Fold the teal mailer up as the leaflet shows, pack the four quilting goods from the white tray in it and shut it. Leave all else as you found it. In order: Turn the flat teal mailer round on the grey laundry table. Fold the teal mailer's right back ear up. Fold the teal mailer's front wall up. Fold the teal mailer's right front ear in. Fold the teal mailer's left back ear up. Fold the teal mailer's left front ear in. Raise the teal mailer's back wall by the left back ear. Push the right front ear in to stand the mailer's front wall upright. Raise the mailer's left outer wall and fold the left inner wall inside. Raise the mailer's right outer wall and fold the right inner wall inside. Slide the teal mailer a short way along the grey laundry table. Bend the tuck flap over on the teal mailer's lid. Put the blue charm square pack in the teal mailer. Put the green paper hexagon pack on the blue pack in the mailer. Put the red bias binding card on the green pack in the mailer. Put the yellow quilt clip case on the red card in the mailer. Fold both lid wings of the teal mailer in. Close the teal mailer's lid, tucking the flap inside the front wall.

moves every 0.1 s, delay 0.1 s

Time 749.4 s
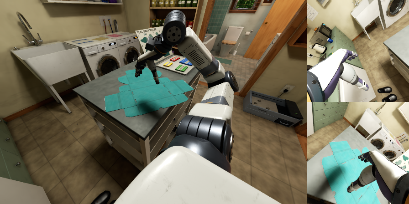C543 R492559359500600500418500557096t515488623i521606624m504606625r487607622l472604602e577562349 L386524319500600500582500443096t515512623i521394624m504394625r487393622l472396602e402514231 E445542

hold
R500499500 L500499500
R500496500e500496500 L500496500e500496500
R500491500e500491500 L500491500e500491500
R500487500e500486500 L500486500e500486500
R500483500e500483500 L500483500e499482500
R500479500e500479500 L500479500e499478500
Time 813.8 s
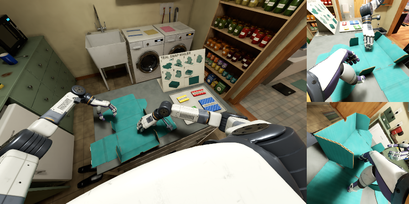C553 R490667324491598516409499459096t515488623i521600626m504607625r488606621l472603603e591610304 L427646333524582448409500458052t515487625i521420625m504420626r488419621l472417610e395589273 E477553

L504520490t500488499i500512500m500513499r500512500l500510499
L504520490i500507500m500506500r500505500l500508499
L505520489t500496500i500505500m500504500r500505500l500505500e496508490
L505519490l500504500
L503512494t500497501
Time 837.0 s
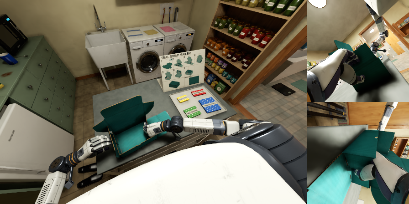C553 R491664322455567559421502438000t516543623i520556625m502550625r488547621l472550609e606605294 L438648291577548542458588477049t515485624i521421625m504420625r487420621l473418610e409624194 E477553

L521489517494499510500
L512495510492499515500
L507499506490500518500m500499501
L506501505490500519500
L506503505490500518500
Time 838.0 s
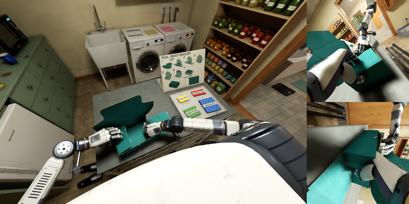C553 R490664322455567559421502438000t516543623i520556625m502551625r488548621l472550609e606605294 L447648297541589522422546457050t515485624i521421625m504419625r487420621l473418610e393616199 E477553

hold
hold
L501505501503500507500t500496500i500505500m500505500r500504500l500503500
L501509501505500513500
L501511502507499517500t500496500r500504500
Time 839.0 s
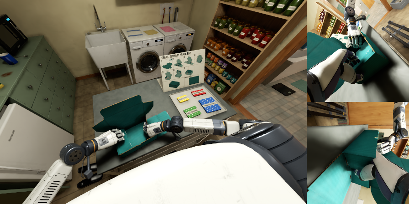C553 R490664323455567559421502438000t516543623i520556625m502551625r488548621l472550609e606605294 L447654298506593536412522458038t516478624i521425625m504424625r487428621l473425610e393615198 E477553

L502510506508496516500
L502509506509496516500t500495499
L502509506509495516500m500501500r500501500l500501500
L502509506510495515500t499496500i500501501
L501508506511495514500t499498500i500500501m500499500
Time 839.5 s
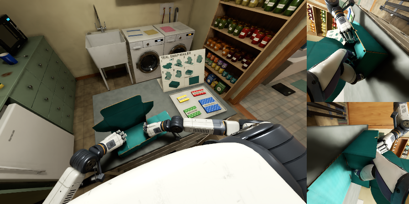C553 R490664323455567559421502438000t516543623i520556625m502550625r488548621l472550609e606605294 L446658300478584549412504453036t516478624i521428625m504426625r487430621l473428610e402620193 E477553

L500507506511496512500t499499500i500499500
L500505505507498508500t499499500
L500503504503499504500t499499500
Lt499499500
Lt499499500
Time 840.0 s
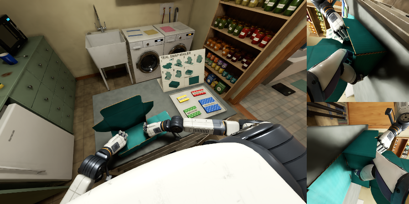C553 R490664322455567559421502438000t516543623i520556625m502551625r488548621l472550609e606605294 L446659301464573558414498449039t515480624i521426625m504425625r487431621l473428610e413624188 E477553

hold
Lt501490498i500504500m500502500
L499503502t502478495i500510499m500505499
L498503501t502478495
L499502501t502478494i499511498m500505499r500501500l500502500
L500501501500502499500t503479494i499510498m500505499r500503500l500503500
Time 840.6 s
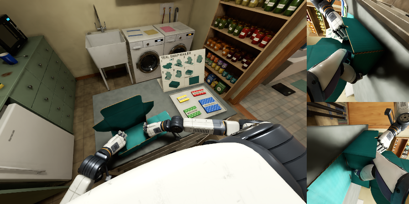C553 R491664323455567560421502438000t516543623i520556625m502550625r488547621l472550609e606605294 L445659301464573558414497449028t514473623i521431625m504430624r487431621l473428610e413623187 E477553

L501500500501504497500t503479494i499511498m500505500l500504500
L501499499502505495500t503479494m500504500r500503500
L501499499503505494500t504478493i500509498m500504500r500503500l500503499
L500499500503505494500t503478492i500510497m500505499r500504500l500504499
L500499499503506494500t503477492i500510497m500505499r500504500l500504500
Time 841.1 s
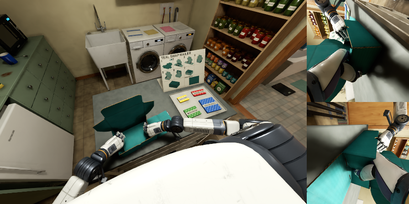C553 R491664323454566559421502438000t516543623i520556626m502550625r488547621l472550609e606605294 L444659300471573562411504455014t515466622i521438624m504436624r488435621l473433609e406619186 E477553

L501499499503506494500t504477491i500510497m500504499r500504500l500503500
L502499500503506495500t504477491i500510497m500504499r500503500l500503500
L502499500502505495500t504477490i499510497m500504499r500503500l500503500
L502499500502505494500t504476489i499512496m500504499r500503500l500503500
L502499500503506494500t504475488i499514495m500505499r500503500l500503500
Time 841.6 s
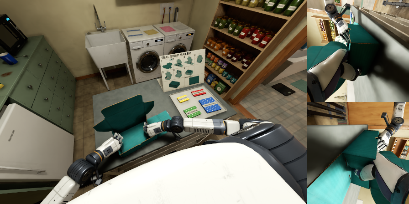C553 R491664323454566560422502438000t516543623i520556626m502550625r488547620l472550609e606604294 L443659299483572567408513463004t515461622i521442624m504441623r487440622l472438609e394612188 E477553

L500499500503506494500t505473487i499515494m500506498r501505498
L500499500503506494500t505472487i499515494m500507498r501505498
L500498500503506494500t505471486i499516493m501507497l501503499
R503509501 L501498500503506494500t505472487i500514494r500504499
R503507501 L500497499503506494500t505470485i500515494
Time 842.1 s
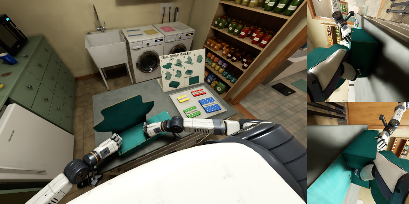C553 R490664322454566559422501438000t516543623i520556626m502550625r488547621l472550609e606604294 L443659299495570571407522472004t515462623i520443624m504442624r488442621l472440609e382602194 E477553

R502506501 L502497499t505468484i500515494m500506497
R502505501 L505497499501502498500
R502504501 L503497500500499501500t506467483i500516494r501505498e516515484
L502496505502498504500e524522483
R502503502 L502497506502498505500e522518488
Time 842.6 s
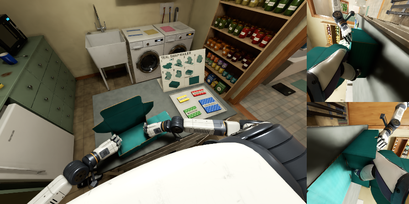C553 R490663322455566560421502438000t516543623i520556626m502551625r487548621l472550609e606605293 L442659298493572569407521469004t513461622i520442624m504442624r488441622l471439609e383603192 E477553

R502503502 L505499505499496506500t506469484i500518492m500508497e530523488
L503501504496491509500e548532483
L501501501496491508500e544526486
hold
hold
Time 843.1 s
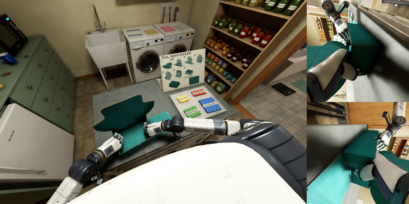C553 R491663323455566560421502438000t516543623i520556626m502551625r488548621l472550609e606604293 L443659299478573565409508459003t514462623i522444624m504443624r488442621l472441609e401616185 E477553

L498502501500499500500
hold
L499501500
L499501500500499501500t504472486i498514494m501505498l500500501
L500503501499497502500t502477490i498511495m500503498r500503499
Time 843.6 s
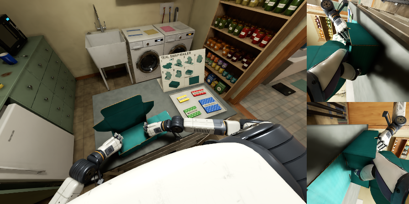C553 R491663322455566560421502438000t516543623i520556626m502551625r488548621l472550609e606604293 L443659299477573565409508458003t514462623i522444624m504443624r488442621l472441609e403617184 E477553

L500505501498496504500t502482493i499509497m500502499
L500509502498496503500t502485494i499507497r500502499l501502499
L500514502498497502500t502487495i500506498m500501500
L499520501t502488496i500505498
L499524501t504489497r500501500l500500501
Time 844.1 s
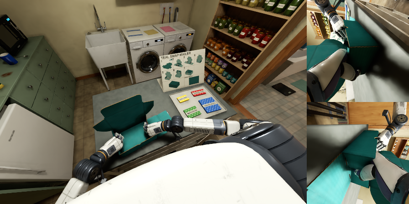C553 R491663323455566560421502438000t516543623i520556626m502551625r488548621l472550609e606604294 L443661300471572562411504454004t511462622i520443624m504442624r488442621l473442609e409620183 E477553

L499523501i500504499l500499500
L499523500t506489497m500499500l500501500
Lm500499500
Li500502499l500501500
L497519500501501503500
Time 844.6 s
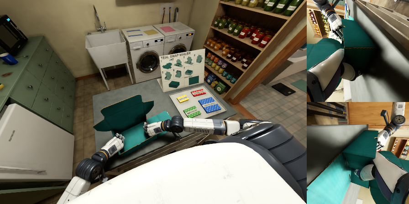C553 R491663323455566560421502438000t516543623i520556626m502551625r488548621l472550609e606605294 L443664300472575560412505453006t510464623i521444624m504442624r488443621l472442609e410621185 E477553

hold
Lt506489497
hold
Rt503529484i500481491m503490494 Lt506490497
Rt501514494i500491497m501496498r500499499 Lt503495499i500501500
R500503500t500499500i499500500m499500500r500501500 Lt500501500i500499500r500499500
Rt499498500i498502500m499503500r500503500l500503500 Lt500503500i500497500m500497500r500497500l500497500
Rt500496500i499504500m499505500r500504500l499505500 Lt500504500i500495500m500495500r500495500l500495500
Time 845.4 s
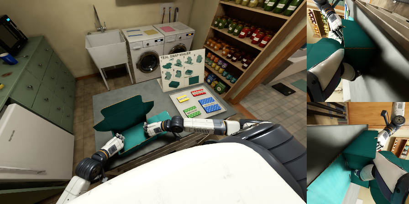C553 R491663323455566560421502438000t516541623i520557626m502551626r487548621l472550609e606605294 L443664300472576559412505453008t509466624i521444624m504442624r488442621l472442609e409621185 E477553

Rt500487500i500514499m499516499r498517501l500520501 Lt503514500i500486501m500486501r500484500l500485500
Rt500471500i500521499m500522500r499529501l500527500 Lt505526500i500477502m500482502r500479500l500480501
Rt499475501m500522500r500525501l501525499 Lt505520500m500483501r500482500l500480500
Rt499486501i501510500m502514500l501514499 Lt503511500i500487500m500488500r500488500l501488500
Rm503507500r501506500l501506499 Li500495500m500494500l500493499
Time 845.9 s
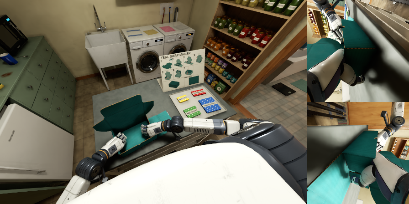C553 R490663322454566559422502438047t515515624i520578625m501575625r487576622l472578610e606604294 L444664300473576559412504453054t514489624i521420626m504421625r488420622l472419610e409621185 E477553

L495517500
hold
R500502501 Ll500499500
R505491502500500500500
R512476502498501499500
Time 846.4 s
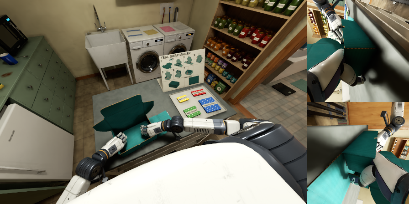C553 R491663322454566559422502438050t515515624i521579625m504580625r487580622l473582609e606604294 L444664300473576559412504453057t515490624i521417626m504417625r488417622l472414609e409621185 E477553

R513471503494502499500
R510477504488503497500
R506483506484503496500 L496509500
R504484506483504496500 L497498500
R505483506483504496500 L498489500500500501500
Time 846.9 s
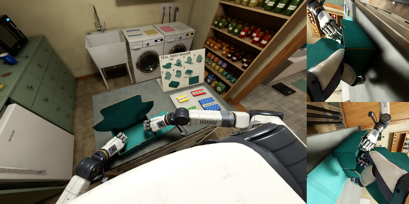C553 R497652323459577549419495441050t515515624i521579625m504580625r487580622l473582609e611595298 L444664299472576558412503453057t515490624i521417626m504417625r488417622l472414609e409621185 E477553

R506483504483503496500 L500482498494500496500
R512485505483501497500e504485508 L502479495488500493500
R519489508483499500500 L502479494485501492500
R523490512484497503500 L503479494484501492500
R524491513484497504500 L503478494483500492500e491502524
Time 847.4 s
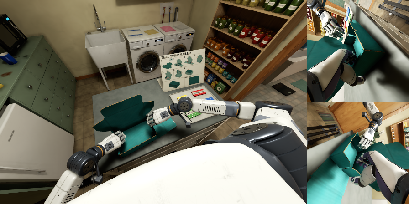C553 R503645325464590525418482446050t515515624i521579625m504580625r487580622l473582609e613587303 L444655297479587545412503453057t515490624i521417626m504417625r488417622l472414609e405621189 E477553

R523491512483497504500 L504479493482499492500
R523491511483497504500 L504479493482499493500
R523490511483496504500 L507480497482499493500
R523491511484496503500 L511481503483500492500
R522496513484497502500 L522487513484500491500
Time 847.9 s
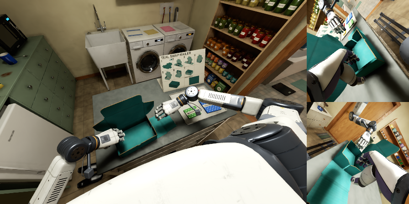C553 R515640330456590497423461450050t515515624i521579625m504580625r487580622l473582609e616583302 L448645293491598517412500452057t515490624i521417626m504417625r488417622l472414609e401622203 E477553

R522502516483499502500 L534496522486500492500
R524512517484499503500 L538513523491500495500
R526520518487499505500 L531531518496500498500e526513517
R527529516490500508500 L519545510e521510498
R526534514492500510500 L508551503e514506488
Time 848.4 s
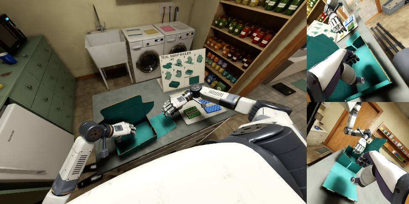C553 R526644337451583474428444460050t515515624i521579625m504580625r487580622l473582609e612588302 L462651301500600499412500452057t515490624i521417626m504417625r488417622l472414609e409628221 E477553

R519540510495500508500 L501543499e507503487
R509543505 L499528499
R503534501 L499518500
R500517500 L499514500
R500504500 L499511499
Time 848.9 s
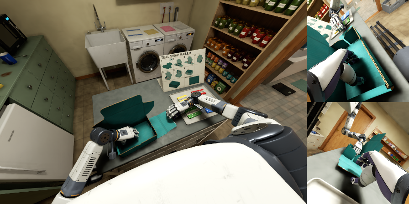C553 R533661340443576469433435464050t515515624i521579625m504580625r487580622l473582609e603600303 L464666302501600500412501452057t515490624i521418626m504418625r488417622l472414609e414630217 E477553

Lt500499501
Lm500499500
Lt501498501i500498500
hold
R497500499 Lm500499501
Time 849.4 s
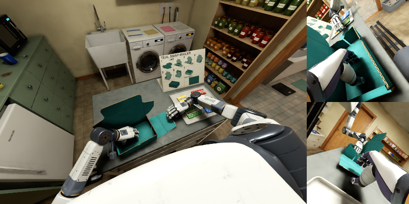C553 R533661340443576469433436463050t515515624i521579625m504580625r487580622l473582609e602601304 L464666302500600500412500452057t515490624i521418625m504418625r488417622l472414609e413630218 E477553

R488500495e501499500 Lm500499501
R480500490e501500498 Lt501498501i500498500
R475500487e501502497
R476495487e503500496 Lt501497500i500497500
R481477491e510491497 Lm500498500
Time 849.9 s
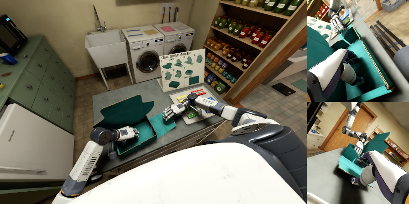C553 R525661336444577469433436463050t515514625i521579625m504580625r487580622l473582609e602601303 L464666302500600501412500452058t515490625i521417625m504418625r488417622l472414609e413630218 E477553

R484461494499501501500e516484498 Lm500498501
R481455492498501504500e514485498 Lt501497500
R477459488496500507500e508492498
R473462486495500509500
R469467485494500511500 Lt501496501
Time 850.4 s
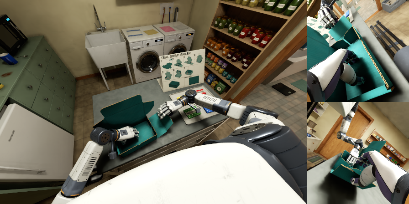C553 R515643331439572467436431465051t515513625i521579625m504580625r487580622l473582609e607596302 L464666302500600501412500452058t515490624i521416625m504417625r488417622l472414609e413630218 E477553

R464473483492500514500e489521492 Li499499501
R461481480492500515500t501502500e481533487
R458492479493500512500t501503500e474539483 L499511499
R457503479494500509500 Lt501497500i500499500
R459515480496500506500 Lt501494500i500502500m500501500
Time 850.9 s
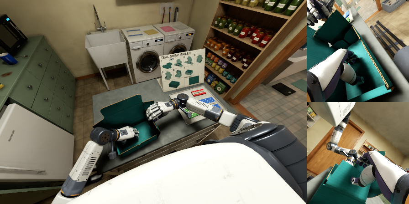C553 R496632320426554460453416474049t515515624i521579625m504580625r487580622l473582609e601606298 L464666302500600501412500452058t515490625i521416626m504417626r488417622l472414609e413630218 E477553

R470518485 Lt501487498i500506499m500503499
R496501499 Lt501482498i500509499m500505499
R521486513t500499500 Lt501483498i500508499m500504499
R537483522t499497500 Lt501486499i500507500m500501500
R543492525t499496500e516488497 Lt501491500i500504500m500498501
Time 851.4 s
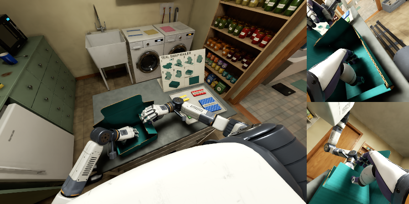C553 R493632318424550459456414476047t516517624i521579625m504580625r487580622l473582609e596613295 L464666302500600500412500452053t515488624i521418625m504422624r488417622l472414609e414630218 E477553

R544503525500500499500 Lt501495500i500502500
R542511524501500498500t499498500 Lt500496500i500501500m500498500
R541515524501500498500t500499500 Lt500497500i500499500m500497500
R541518524t500501500 Lt500498500
R540521524t500501500e499496509 Lt500499500
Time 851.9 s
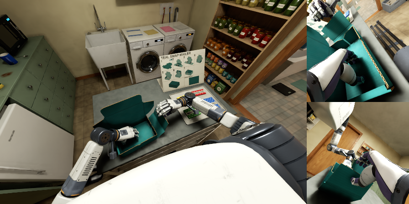C553 R514635330425552460454415475051t515513624i521579625m504580625r487580622l473582609e602608295 L464666302500600500412500452054t515488624i521419625m504420625r488417622l472414609e414630218 E477553

R535527521
R519537513
R505540504 Lt500499501i500498501
R498527500
R498511500
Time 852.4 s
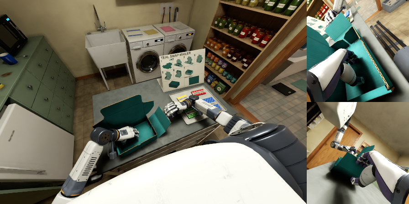C553 R525650336425552460454415476050t515514624i521579625m504580625r487580622l473582609e597610298 L464666302500600501412500452054t515489624i521420625m504419625r488417622l472414609e414630218 E477553

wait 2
R500501502
hold
R495501500
R482501493
R469501487e497506494
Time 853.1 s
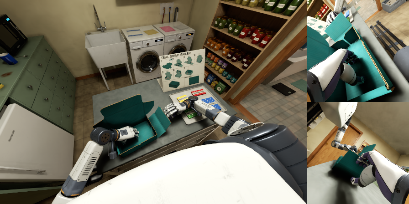C553 R525651336425552460454415475050t515514624i521579625m504580625r487580622l473582609e595611298 L464666302500600500412500452055t515489624i521420625m504418625r488417622l472414609e414630218 E477553

R463499484499500502500e494508494
R462496484498500503500e491510494
R463494485497500504500e490511494
R462491486498500503500e490510495
R463486488500500500500e495505497
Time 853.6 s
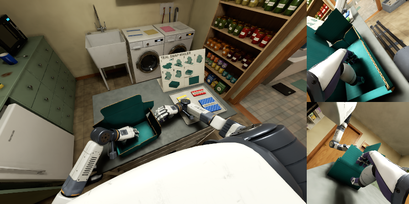C553 R508650328423549458457413477050t515514624i521579625m504580625r487580622l473582609e592615295 L464666302500600500412500452055t515489624i521420625m504418625r488417622l472414609e413630218 E477553

R467485489503500495500
R478490493506501488500
R488497496509501484500
R493499498510500483500
R493501498510500482500
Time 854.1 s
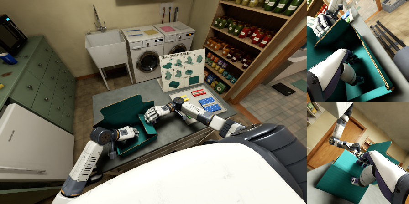C553 R495645323430561462446421471050t515514624i521579625m504579625r487580622l473582609e593614296 L464666302500600500412500452055t515489624i521420625m504418625r488417622l472414609e413630218 E477553

R494504498510500481500
R494506498510500482500
R494508499510500482500e504484516
R494508499508501484500m500499500e502486516
R497506500505501490500e500492510
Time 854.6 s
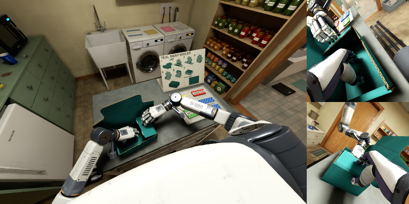C553 R493647322453585475425447459050t515514624i521579625m504580625r487580622l473582609e597606303 L464666302500600501412500452055t515489624i521420625m504418625r488417622l472414609e413630218 E477553

hold
hold
R499505501507500499500t500502500i500498500m499497500r500497500l500497500
R499508501514500498500t500505500i500495500m500495500r500495500l500495500
R499510501518501497500
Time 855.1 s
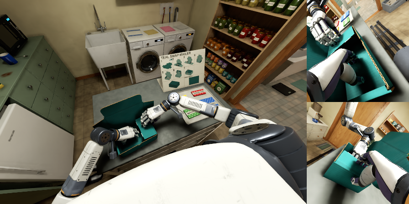C553 R492649322461590482421457457050t515514624i521579625m504580625r487580622l473581609e598604305 L464666302500600501412500452054t515489624i521420625m504418625r488417622l472414609e413630218 E477553

R499510501518502497500t500501500i500499500m501500500
R498510501518502497500t500506499i500497500m500500499r500497500l500497500
R497510501518503497500m500501500l500498500
R496511501518503497500t500507499i499495499m500498500r500497500l500497500
R496511501518504498500i499495499m500498500r500497500l500498500
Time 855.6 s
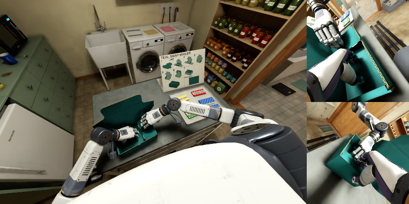C553 R492654323466593512418477449041t515521624i521577625m504577625r487574622l473575609e601602303 L464666302500600501412500452054t515489624i521420625m504418625r488417622l472414609e413630218 E477553

R496510502518504499500t500505500m500497500l500498500
R496509502518504499500i500497500l500498500
R495508502518505500500t500506499i500497500m500498500r500499500
R495508503518505500500t500508499i500496500m500498500r500498500l500498500
R495508504518505502500t500510499i500496500m500498500
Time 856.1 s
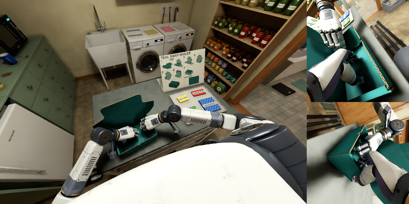C553 R491657324470585542414494450037t515521624i521573625m504574625r487571622l473573609e603605298 L464666302500600501412500452055t515489624i521420625m504418625r488417622l472414609e413630218 E477553

R495507504516504503500t500507499i500498500m500499500
R496505503510502502500t499504499
R497504503505501501500t499503499i501501500m500501500
Rt499503499
Rt499502500
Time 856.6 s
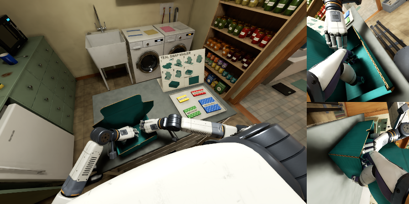C553 R490659325470573562411502455037t515521624i521572625m504572625r487569622l473571609e602611288 L463666303500600501413500452055t514489624i521420625m504418625r488417622l472414609e413630218 E477553

Rm500501500
Rt499501500
Re497506492
Re494514480
R499501502e490519471
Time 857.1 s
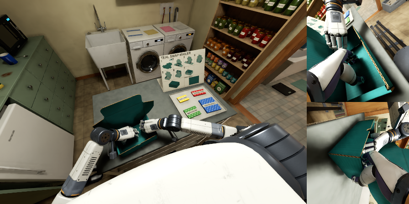C553 R490659325470573562411502455039t515519624i521574625m504574625r487569622l473571609e602612287 L464666302500600501412500452055t515489624i521420625m504418625r488417622l472414609e413630218 E477553

Re487520468
Re485520466
Re482520465
R499502501t501511498i499496500m500498500e483515471
R500503502t502525494i499489499m500495499e491508485
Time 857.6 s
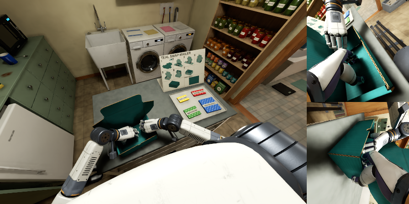C553 R489659326470573562411502455039t515519624i521574625m504574625r487569622l473571609e596621271 L464666302500600501412500452054t515489624i521420625m504418625r488417622l472414609e413630218 E477553

Rt503531491i499486497m500493498e497502495
R501503502t503531491i500485497m500493498r500499500l500498500
R499501500499498501500t504529490i500487497m500494499r500497500l500497500
R499500499498496503500t504528490i500489497m500495499r500496500l500496500
R498500499497495504500t504528489i499488496m500495499r500496500l500496500
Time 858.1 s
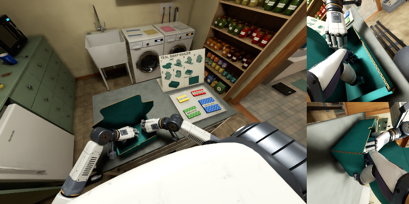C553 R491660326470573562411502454020t514530623i521565624m504566623r487568622l472570609e594622268 L463666302500600500412500452055t515490624i521421625m504418625r488417622l472414609e413630218 E477553

R499500499496495505500t504529488i499486496m500495499r500496500l500496500
R500499499496494505500t505530488i499484496
R500499499497494505500t505530487i500484495m500496499
R500499499497494505500t505530487i500482494
R500499499497495506500t505532485i500479492m500492497r500498500l500497500
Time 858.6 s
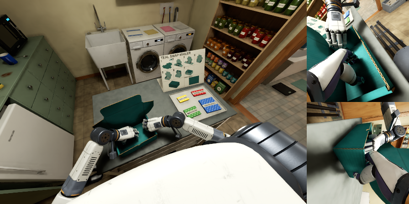C553 R492659327460573556415494447016t514533623i520566625m504563623r487563622l472565609e601617275 L464666302500600500412500452055t515489624i521421625m504418625r488417622l472414609e413630218 E477553

R501499499496495506500t505532485i499478492
R501499499496494505500
R501499499496494505500m501492497
R501499499497494505500t505530486
R500498499497494505500i500482493
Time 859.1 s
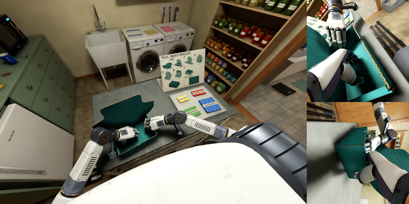C553 R493659327449571548421484441010t515536622i520562625m504561623r487561622l472562609e604612280 L464666302500600500412500452055t515489624i521421625m504418625r488417622l472414609e413630218 E477553

R500498499497494505500t504529486i500482493m500491497r500497500l500498500
R500498499496494505500t504528486i500486494m500491497r500496500l500497500
R500498499496494505500m500492497
R500499499499497502500t504530486r501494498
R498501499502503496500i500487495r501496498l501498500e505494506
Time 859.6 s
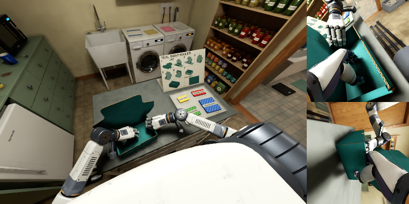C553 R494659327441569541427476436004t515538622i521557623m504557623r487558622l472560609e604613280 L464666302500600500412500452055t515489624i521420625m504418625r488417622l472414609e414630218 E477553

R497502498504508491500
R495502497505511489500
R495501498504510491500t504528485m500491495r500494498l501498499
R496501499502506496500
hold
